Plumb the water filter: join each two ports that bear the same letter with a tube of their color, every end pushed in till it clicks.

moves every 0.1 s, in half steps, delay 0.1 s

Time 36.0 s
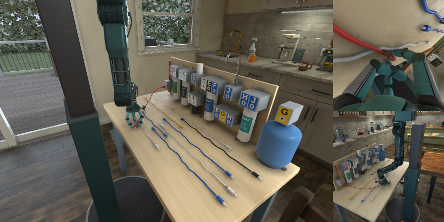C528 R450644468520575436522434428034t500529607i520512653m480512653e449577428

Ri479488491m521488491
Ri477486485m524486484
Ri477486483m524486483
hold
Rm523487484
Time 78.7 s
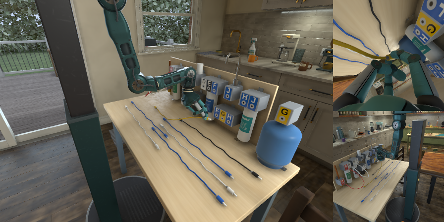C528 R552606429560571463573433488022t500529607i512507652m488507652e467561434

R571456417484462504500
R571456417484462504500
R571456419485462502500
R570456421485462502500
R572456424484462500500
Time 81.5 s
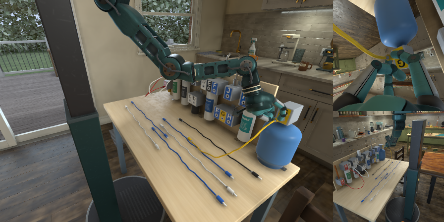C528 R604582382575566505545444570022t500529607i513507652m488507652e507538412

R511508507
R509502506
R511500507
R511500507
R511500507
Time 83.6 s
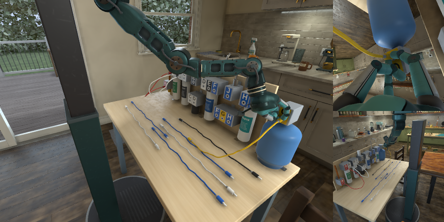C528 R611583386575566505545444570021t500529607i512507651m488507651e512533413

R499502498i512507498m488507498
R500500500i507504501m492505500
Ri498499502m501500502
Ri495497502m504497503
Ri494497501m506497502
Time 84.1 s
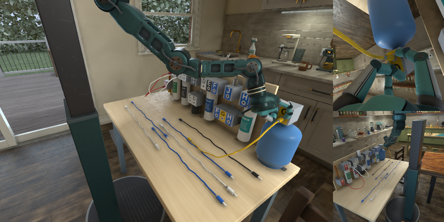C528 R610584385575566505545444570035t500529607i521512652m479512651e512533413

hold
hold
Rm501499501
hold
hold
R497502497500504500500
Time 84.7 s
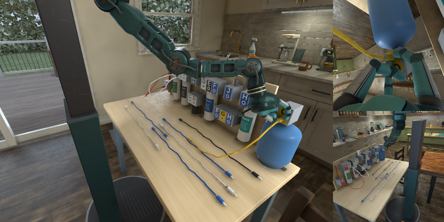C528 R610584385575566505545444570029t500529607i517510652m483510653e512533413

R495504495500508500500
R495504497500508500500
R496504499500506500500
hold
R498502499500502500500
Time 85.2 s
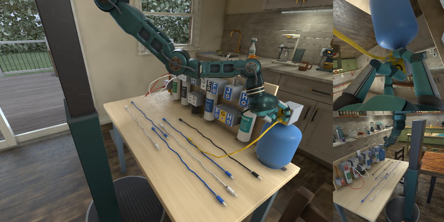C528 R610584384575566501548444568029t500529607i517510652m483510653e511533413

hold
hold
hold
Ri481489492m518490493
Ri480488491m521488490
Ri481489490m522487487
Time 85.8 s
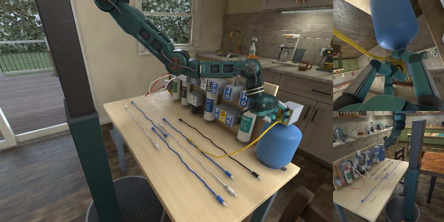C528 R610584384575566501548444567023t500529607i512507651m487508653e511533413

Ri478487485m524486484
hold
hold
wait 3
R505498503
R511496507
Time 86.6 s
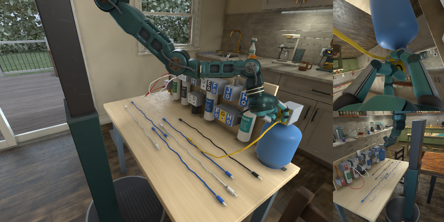C528 R610584384575566500549444567022t500529607i512507651m487507652e511533413

R514496510
R519496513
R525496515
R528496518
R528494520
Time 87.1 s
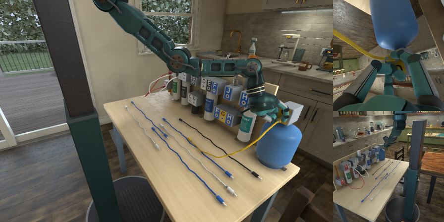C528 R610584385574567500550445567022t500529607i512507651m487507652e514531414

R526492519
R524498519501498498500
R519500515
R521502514
R522502510
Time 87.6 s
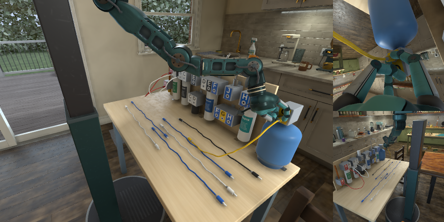C528 R611584385574567500550445567022t500529607i512507650m487507652e514530414

R522498510
R522496510
hold
R520498511
R514498510
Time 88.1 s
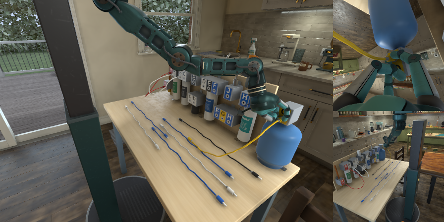C528 R611584385574567500550445567022t500529607i512507650m488507652e514530414

R507498506
R501498502
R496498499
R496498499
hold
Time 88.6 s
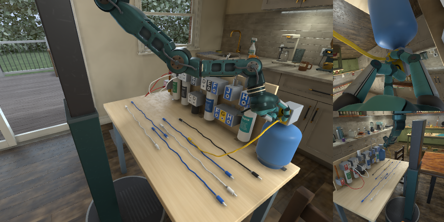C528 R611584385575566501549444567022t500529607i512507651m487507652e512532414

R496498499
hold
hold
Ri496498497m504498498
Ri507504500m496502500
R498500499i510506499m495503500
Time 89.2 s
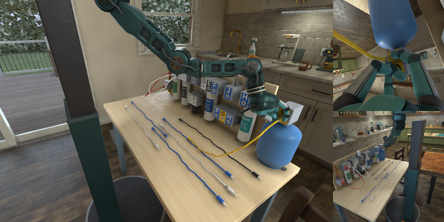C528 R610584385575566501549444567025t500529607i514508651m486508653e512533414

Ri510506499m496502499
Ri503502500m499501499
Ri497498501m501499500
Ri494497502
R500498500m502499501
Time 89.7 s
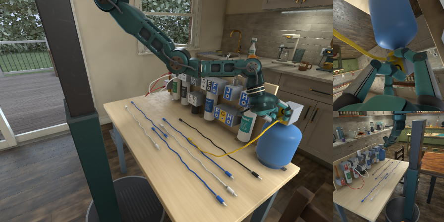C528 R610584385575566501549444567030t500529607i519511651m483510652e512533413

Ri497498501
hold
hold
R484478506
R462456513502498501500
R435452520504486501500
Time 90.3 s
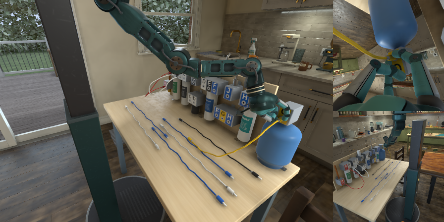C528 R608581386575566501549444567027t500529607i516509652m485509653e509536414

R417466526507474504500
R412492529511468507500
R416518528513464507500
R426540530512462509500
R432552532512462511500
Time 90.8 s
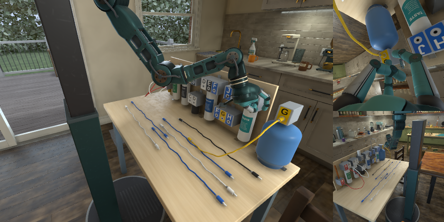C528 R588578393569569524534441573027t500529607i516509652m485509653e494548414

R433556534512462511500
R433560534510462511500
R435562535510464511500
R435562535509464513500
R437562535507464514500
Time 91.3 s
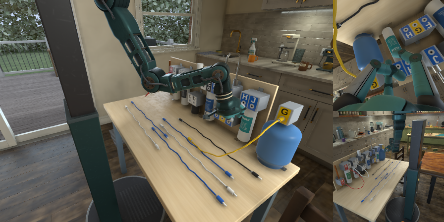C528 R570593403549571550516436576027t500529607i516509652m485509653e485553414

R437562535507464514500
R439562536505464514500
R439562536505464514500
R440562538505462514500
R442562539504462516500
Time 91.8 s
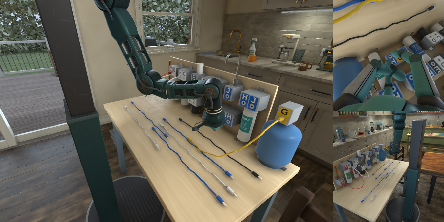C528 R553609412522573565499434575027t500529607i516509652m485509653e481555416

R446562540502464515500
R450560541500464515500
R453556539501468513500
R460550535499472512500
R468540527499478510500
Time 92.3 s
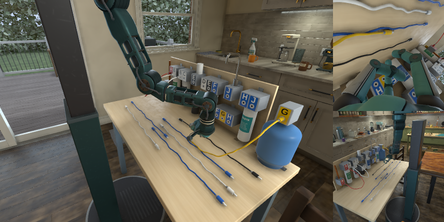C528 R539625422491572569484431571027t500529607i516509652m485509653e481556418

R480526520498482506500
R489514510499490502500
R497506505
hold
R500500500
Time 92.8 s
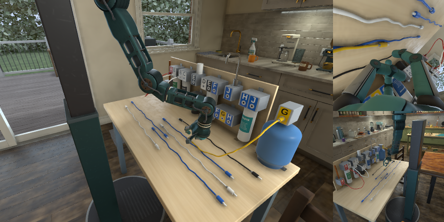C528 R535630426481572567480431569027t500529607i516509652m485509653e483555419

hold
hold
R500514506499508502500
R501530511499516502500
R502542515500518500500
R503544513501516498500
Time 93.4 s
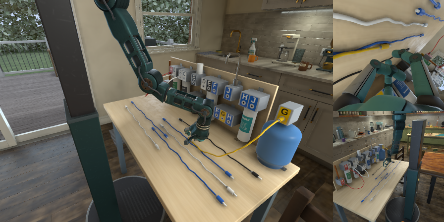C528 R535636428487572568487430571027t500529607i516509652m485509653e483555419

R504540509500512500500
R505532505
R510522503
R514514502
R512512503i496498500
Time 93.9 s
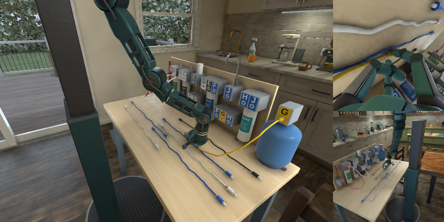C528 R537642429489571569490430571029t500529607i519511653m485509653e489552418

R507514504i492495499
R503510503i492495498
Ri495497498
Ri495497497
Ri495497496m499500499
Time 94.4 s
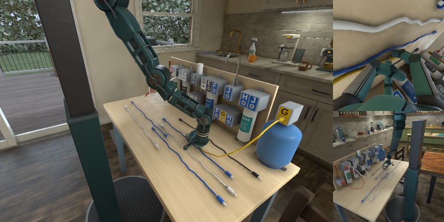C528 R537643430490572569490430571026t500529607i515509653m485509653e491550418

hold
Ri490494498m506496500
Ri478487487m522488488
Ri478487485m522487486
Ri480488485m520488486
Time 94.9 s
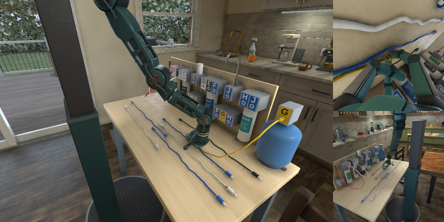C528 R538643430490571569490430571022t500529607i513507652m487507652e491550418

Rm518489487
hold
Rm517489489
Rm517489489
Ri480488487m517489489
Ri480488487m517489489
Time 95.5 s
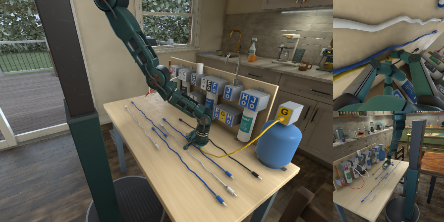C528 R538643430490572569490430571022t500529607i513508651m488507651e491551418

hold
hold
R502474499
R507444498498504499500
R518420501500518500500
R530414504500530500500
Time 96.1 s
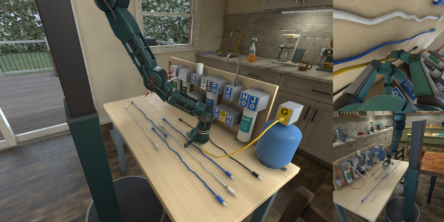C528 R539636429492572569491431572022t500529607i513507651m488507651e484555420

R536424505500538500500
R535442507500540500500
R533460509502540501500
R533468509500538500500
R529476510500538500500
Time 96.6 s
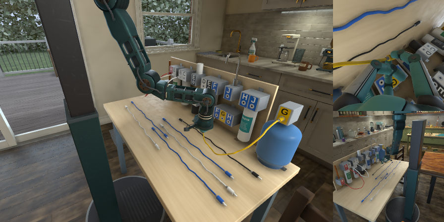C528 R550620431517573566518431570022t500529607i513507651m488507651e479557422

R526482511499540502500
R526484511499540502500
R528484511498540501500
R530486512498540499500
R530488512499538502500
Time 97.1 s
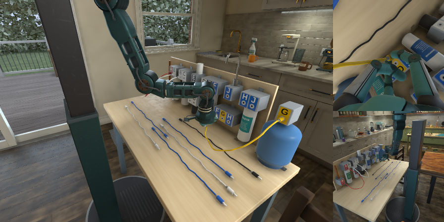C528 R556616434537574557540433562022t500529607i513507651m488507651e478558425

R530488512499538502500
R532486512499538502500
R529488514500536500500
R528490513500532500500
R520492509500526500500
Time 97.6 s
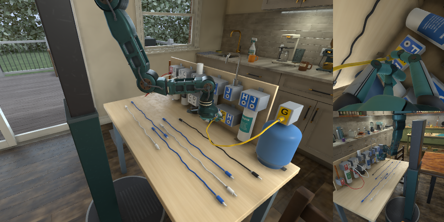C528 R565613436552575541559433546022t500529607i513507651m488507651e479557428

R515494506499518502500
R510498503499510502500
R504500501500504500500
R500500500
hold
